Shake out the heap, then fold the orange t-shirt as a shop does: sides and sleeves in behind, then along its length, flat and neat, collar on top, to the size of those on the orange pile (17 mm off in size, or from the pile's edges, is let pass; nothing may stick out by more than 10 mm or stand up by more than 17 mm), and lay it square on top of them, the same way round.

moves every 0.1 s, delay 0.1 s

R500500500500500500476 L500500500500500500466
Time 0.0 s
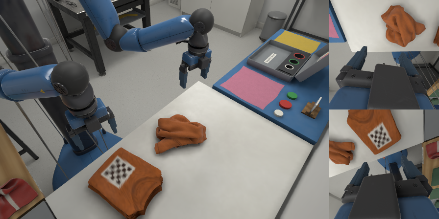C549 R450627334500600500417500444094e377589357 L529627399500600500417500444094e456593421

R501500500500498500500 L500501500500502500500
R503501501500495500500 L501503500500504500500
R505503501500491500500 L501505500500507500500
R507504501500487500500 L502507499500511500500
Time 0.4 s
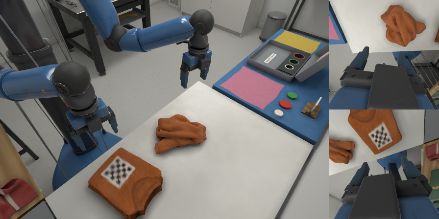C549 R451628334500600500420500439087e377588357 L529628399500600500415500448077e456593421

R509504502500486500500 L502509499500513500500
R509504502500485500500 L503509499500513500500
R508504502500485500500 L502509499500513500500
R508505502500485500500 L503508499500512500500
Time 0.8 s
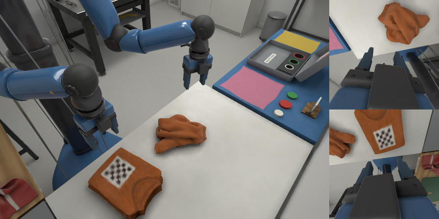C549 R455630335500600500434500425070e380587357 L530631399500600500407500463060e456593421

R509505502500485499500 L502508499500512500500
R509504501500485499500 L502508499500513499500
R509504501500485500500 L502509499500513500500
R508504502500486500500 L502509499500512500500
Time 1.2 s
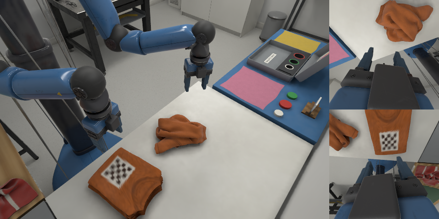C549 R459632335500600500455500411070e382585357 L531636398500600500401500484060e457593421

R509504502500486500500 L503508499500512500500
R508505501500485500500 L502508499500513500500
R508505501500485500500 L503509499500513500500
R509504502500485500500 L502509499500513500500
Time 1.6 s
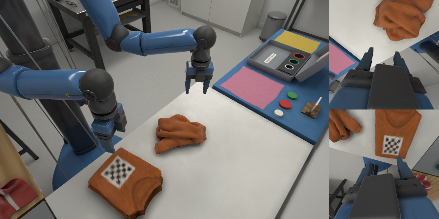C549 R463635336500600500477500403070e386583357 L533640398500600500400500504060e457593421

R509504502500485500500 L502508499500513499500
R508504502500486499500 L503508499499512499500
R508504502500486499500 L502509500500512500500
R509505502500485500500 L503508500500513500500
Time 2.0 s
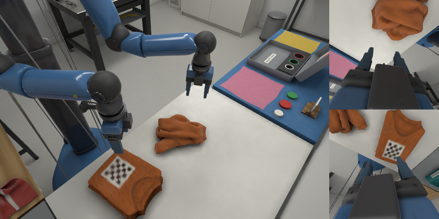C549 R467636337500600500499500400070e389581357 L534644397500600500403500523060e458593421

R509504501500485500500 L503508499500513500500
R509504501500485500500 L503509499500512500500
R508505501500485500500 L502509499500512500500
R508504501500486500500 L502508499500513500500
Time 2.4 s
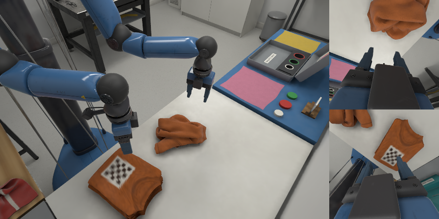C549 R471639337500600500523500403070e393578356 L535648397500600500409500542060e459592420

R508504502500486500500 L502508499500513500500
R509504502500485499500 L502508499500512499500
R509504502500485499500 L502509499500512499500
R509504502500485500500 L502509499500513500500
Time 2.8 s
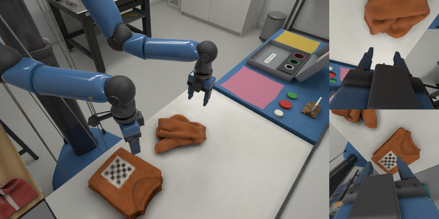C549 R474641338500600500541500409070e397575356 L536651396500600500418500557060e460592420

R507503501500488500500 L502507499500511500500
R504502501500492500500 L502504499500507500500
R502501501500496500500 L501502500
L500500500500501500500
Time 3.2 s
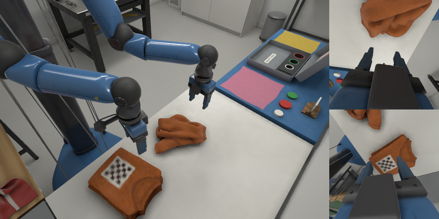C549 R477642339500600500558501419070e400572356 L537655396500600500428500569060e461591420

hold
hold
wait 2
R499500499 L499500499
R498500498 L498500499 B500502501
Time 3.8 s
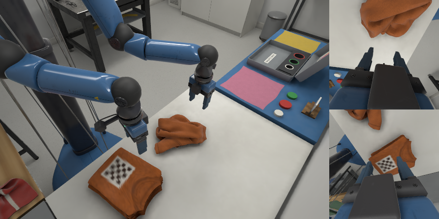C549 R477642339500600500558500419070e400571356 L537655396500600500428500570060e461591420

R497500498 L497499498
R497499499 L497499498 B501503501
R496499498 L497500497 B501504501
R496500497 L496500496500501500500 B500505501
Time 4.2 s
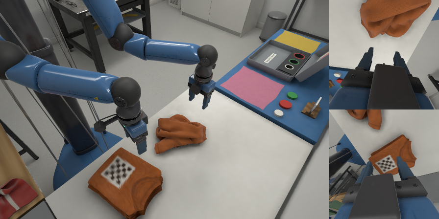C549 R477642339500600500558500419070e400573356 L537655396500600500428500569060e461592420

R495500496 L495500496 B500505501
R493500496 L494500496 B501506502
R492500496500501500500 L493500495 B501506503
R492500495 L493500494 B501507503
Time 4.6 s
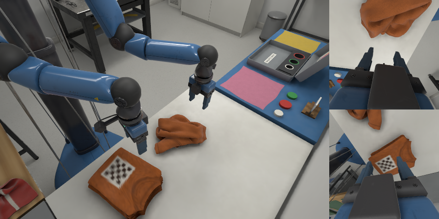C549 R477642339500600500559500419070e400575357 L537655396500600500428500570060e461592421

R492500494 L493500493500501500500 B501508502
R491500494 L492500493 B501508502
R491499494500501500500 L491500493 B501509503
R489500494 L490499492 B501510504
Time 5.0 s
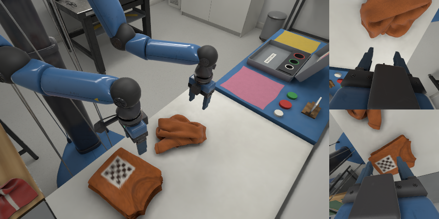C549 R477642338500600500559500419070e400577358 L537655396500600500428500570060e462593423

R488500493 L490500492499501500500 B501510503
R488500493 L490500492 B501510503
R488500492500501500500 L489499490500501500500 B501511504
R487500492 L488500490 B502512504
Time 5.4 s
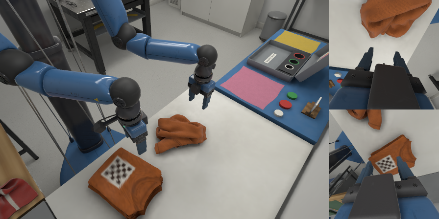C549 R477642338500600500559500419070e400581360 L536655396500600500428500570060e462594426

R486500492500501500500 L489500490500501500500 B502513504
R486500491 L489500489 B502513504
R486500491499501500500 L487500489 B501513505
R485500490 L486500489500501500500 B501514505
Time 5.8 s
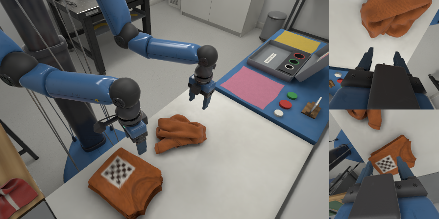C549 R477642338500600500559500419070e401584362 L537655395500600500428500570060e464595429

R484499491500501500500 L486500489 B502514505
R483499491 L486499488500501500500 B502514504
R484500489500501501500 L486500487 B502515505
R484501489500501501500 L485500487500501501500 B502516505
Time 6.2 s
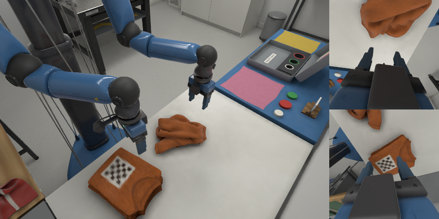C549 R477642338501600500559500419070e401587365 L536655396501600500428500570060e466596433

R484500489500501500500 L485500487499502501500 B502516505
R483500489500501500500 L485500487 B501516505
R482499489500501500500 L484500487500501500500 B501516506
R481499490500501500500 L484499487 B502516506
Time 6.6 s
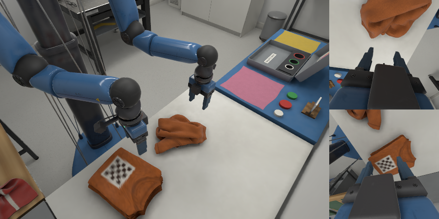C549 R477642338500600500559500419070e403590368 L537655396500600500428500570060e469596438

R481500489500502500500 L484499486500501500500 B502516505
R482501488 L484500485 B502517505
R482500487 L484500486500501500500 B502517506
R482500488500501500500 L484500486 B502517506
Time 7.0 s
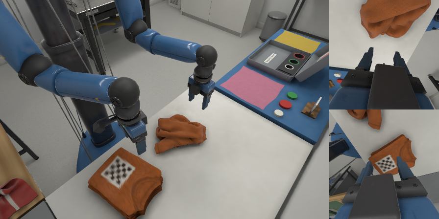C549 R477642338500600500559500419070e405592371 L536655395500600500428500570060e472597443

R482500489 L484500486499501500500 B502517505
R481499489499501501500 L484499486499502500500 B502517505
R480500489499502501500 L483500486 B502517506
R481500488 L483500486500501500500 B502517506
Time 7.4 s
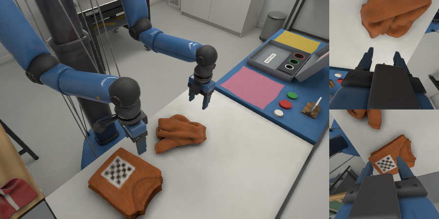C549 R477642338500600500559500419070e407594375 L537655395500600500428500570060e476597448

R482500488500501500500 L484500486500501500500 B502517506
R482500488 L484500486 B502517506
R482500488500501500500 L484500486500501501500 B502517505
R482500489 L484499486 B502517505
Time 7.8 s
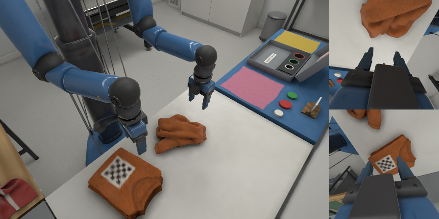C549 R477642338500600500559500419070e410595380 L536655396500600500428500569060e480597453

R482499489500501500500 L484499486500502500500 B502516506
R482500489 L484500487 B502516506
R482500489500501500500 L484500487 B502516505
R483500489 L485500487499501500500 B502516505
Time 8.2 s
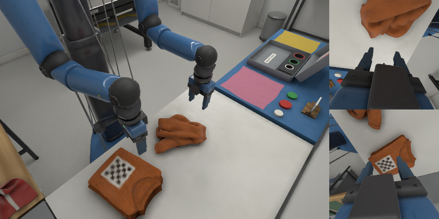C549 R477642338500600500559500419070e413596384 L536655396500600500428500570060e485597457

R483500490500502501500 L486500487 B502515505
R483500490 L486500488500501501500 B502515505
R484499489 L486499488 B501515505
R484499489500501500500 L486499488500501500500 B501515505
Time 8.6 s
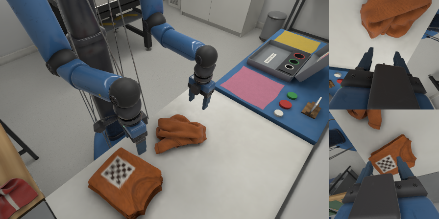C549 R477642338500600500558500419070e416597388 L537655396500600500428500570060e490597461

R485500491 L486500488 B502514504
R485500491 L487500489500501500500 B502513504
R486500491499501500500 L488499489 B501513505
R486500491 L488499489500501500500 B501513504
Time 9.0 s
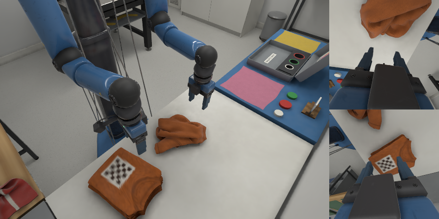C549 R477642338500600500559500419070e420597392 L536655396500600500428500570060e494597463

R486500492500501500500 L488500490 B502512504
R487499492 L488500491499501500500 B502512504
R488500492500501500500 L489500491 B501511504
R489500493 L490500491500501500500 B501511503
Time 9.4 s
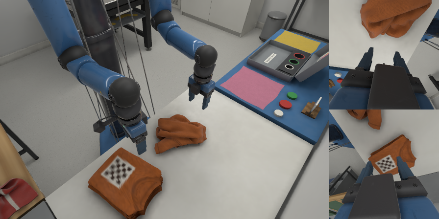C549 R477642338500600500559500419070e423597396 L536655396501600500428501570060e498597466

R489500493 L490499491 B501510503
R489500493500501500500 L491499492 B501509503
R490500494 L492500493 B501508503
R491499495 L492500493500501501500 B501508503
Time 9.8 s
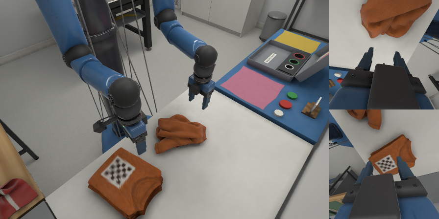C549 R477642338500600500558500419070e426598398 L536655396501600500428500570060e501596468

R492500495 L492500494 B501508503
R493500495500501501500 L493500495 B501507502
R494500496 L494499495 B501506502
R494499496 L495499495500501500500 B501506502
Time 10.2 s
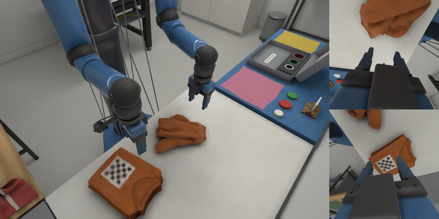C549 R477642338500600500558500419070e428598400 L536655396500600500428500570060e504596469

R494500497 L495500496 B501505502
R495500497 L496500496 B500504501
R496500498 L497499497 B500503501
R497499498 L497499498 B500503501
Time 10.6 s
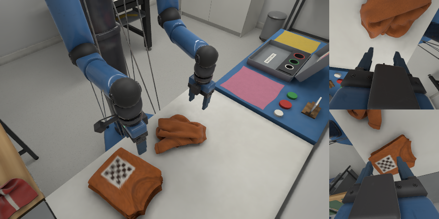C549 R477642338500600500559500419070e430598401 L537655396500600500428500570060e506596469

R498499499 L498500499
R499500499 L499500499 B500501500
hold
hold
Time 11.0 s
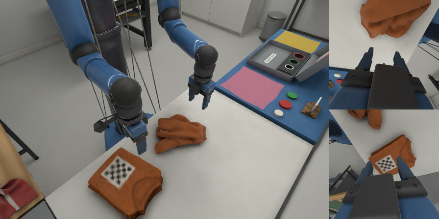C549 R477642338500600500559500419070e431598402 L536655396500600500428500570060e506596469

hold
R504503503500501500486 L501502498500500500503
R509507506500502500500 L503504496
R514512510500502500500 L505506494
R517515512500503500500 L507507493
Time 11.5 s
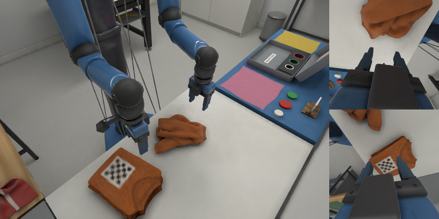C549 R479644339500600500558500418070e431598402 L537656395500600500428500570060e507595468

R518516513500504500500 L507508492
R518516512500504499500 L506509492
R518516512500504499500 L506509492
R518516512500504500500 L506509492
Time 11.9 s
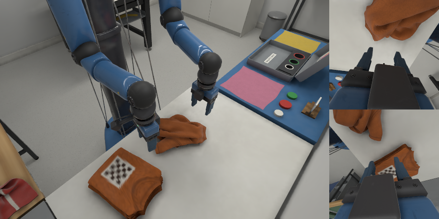C549 R487651345499600500553500415056e432598403 L540660391500600500428499570063e509594464

R517517512500504500500 L506510492
R517518512500505499500 L507510492
R516519511500505499500 L506512493
R514521510500505500500 L505514494
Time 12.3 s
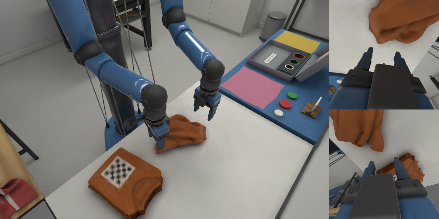C549 R495659350500600500547500412056e434597403 L543664388500600500428499570063e511592460

R510524507500505500500 L503516496
R506525504500504499500 L502518497
R502526502 L501520498
R501527502 L501521499
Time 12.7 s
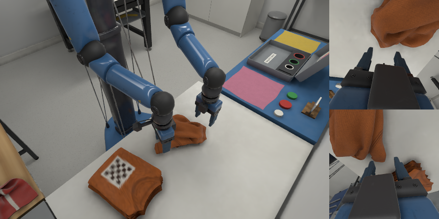C549 R499670353500600500541500409056e437597402 L544672386500600500428499570063e513590455

R502527501 L500522499
R501525501 L500523499
R500519501 L500518499
R500511500 L500511500
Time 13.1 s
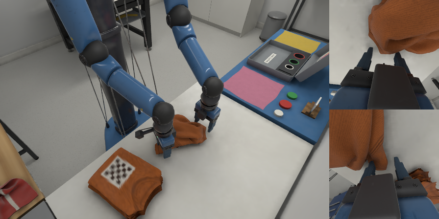C549 R500682354500600500540500409056e440596400 L545682385500600500428499570063e516587450

R500505500
R499505500499501500500 L500501500
hold
hold
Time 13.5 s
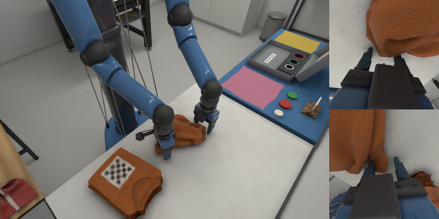C549 R500683354500600500540500408056e441596399 L544685385500600500428500570063e516586448

L501500499500501500500
hold
R499504500499500500497 L500500500500500500497
R499503500
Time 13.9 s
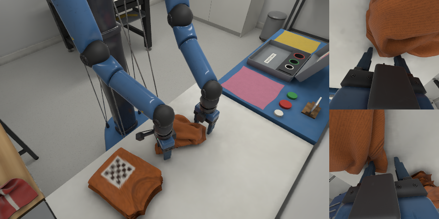C549 R500683354500600501540501408056e441596399 L544685385500600500429500570063e516586448

R500502500 L500500499
R500502500499500500497
L500499499500500500497
R499503500499500500497
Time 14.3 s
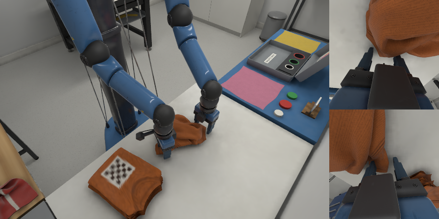C549 R500683354500600501540501408051e441596399 L544685385500600500429500570060e516586448

L500500500500500500497
R499502500500500500497
L501500500500500500497
R499503499499500500497
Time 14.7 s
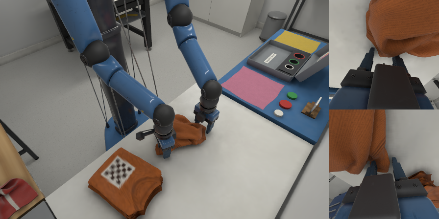C549 R500683354500600501540501408045e441596399 L544684385500600500429500570054e516586449

L500500500500500500497
R499502500499500500497
L500500499500500500497
R499503500500500500497
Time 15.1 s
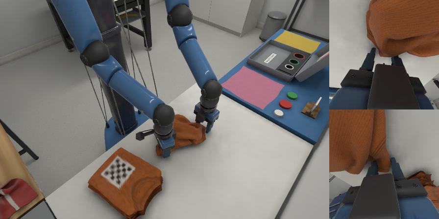C549 R500683354500600500540500408040e441596399 L544684385500600500429500570048e516586449

L500500499500500500497
R499502500499500500497
L500501500500500500497
R499503500500500500497
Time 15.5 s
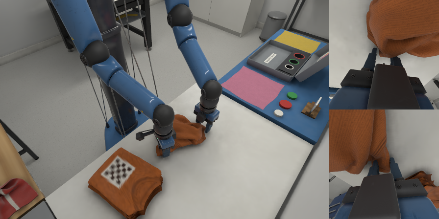C549 R500683354500600500540500408034e441596399 L544684385500600500429500570042e516586449

L500500500500500500497
R499502499499500501497
L500500500501500500497
R499503500500500500497
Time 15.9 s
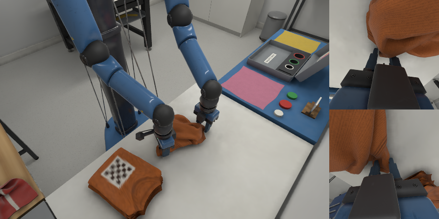C549 R500683354500600500540500408029e441596399 L544684385500600500429500570036e516586449

L501500499500500500497
R499503500500500500497
L500500499500500500497
R499502500499500500497
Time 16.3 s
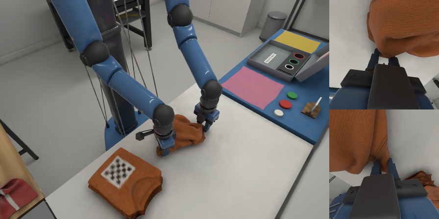C549 R500683354500600501540500408023e441596399 L545684385500600500429500570030e516586448

L500500500500500500497
R499503499500500501497
L500500500500500500497
R499503500500499500497
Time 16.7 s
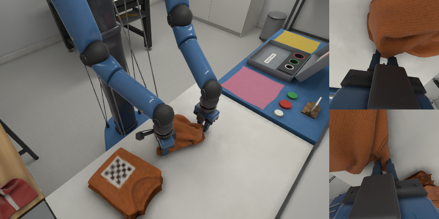C549 R500683354500600500539500408018e441596399 L544684385500600500429500570024e516586449

L500500499500500500497
R499503500499500500497
L501500500500500500497
R499503500500500500497
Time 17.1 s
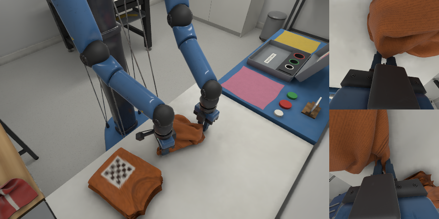C549 R500683354500600500540500408013e441596399 L544684385500600500429500570018e516586449

L500501500500500500497
R499503500500500501497
L500500499500500500497
hold
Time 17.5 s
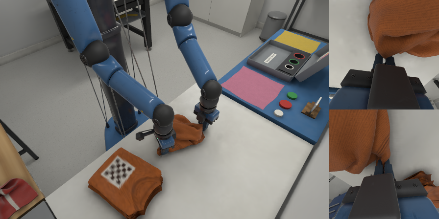C549 R500683354500600500540500408009e441596399 L544684385500600500429500570012e516586449

L500500500500500500497
hold
hold
hold
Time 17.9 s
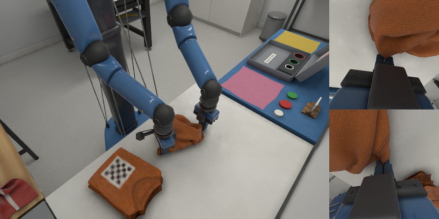C549 R500683354500600500540500408009e441596399 L544684385500600500429501570007e516587449

hold
hold
hold
hold
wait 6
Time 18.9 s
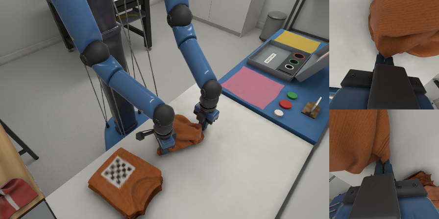C549 R500683354500600500540500408009e441596399 L544684385500600500429501570007e516587449

hold
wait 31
R500495499499499500500 L501491499
R502486499499498499500 L502480499
R506475499499496499495 L503468501499500499500
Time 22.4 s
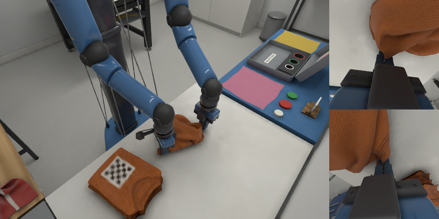C549 R500682354500600500541499409007e440596399 L545681385500600500429501570007e516587450

R508466498499495499500 L504459503498500499500
R509462498499495498500 L504456504498500499500
R510463497499495498500 L505456503498500499500
R510464496498495498500 L506456502498500498500
